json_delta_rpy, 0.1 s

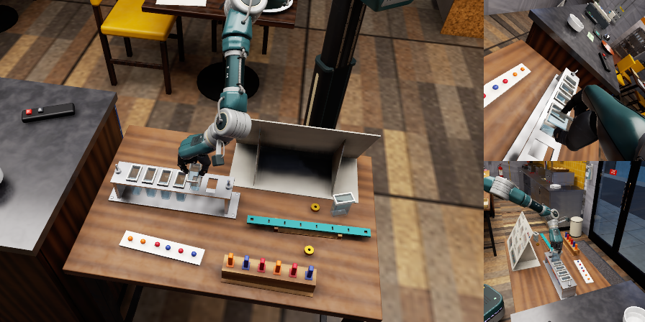R 268 -741 164, -3 1 -100, -56 -83 1, 16, tips 15 25 124, 15 67 126, 6 45 63, -10 42 56, -22 42 51. Base. Camera 1010 -983 1099, -58 31 -75, 43 90 4

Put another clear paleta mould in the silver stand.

{"arm": {"position": {"x": -1.0, "y": 0.6, "z": -1.3}, "rotation": {"roll": -0.3, "pitch": -0.5, "yaw": 0.0}, "grip": 0.01}}
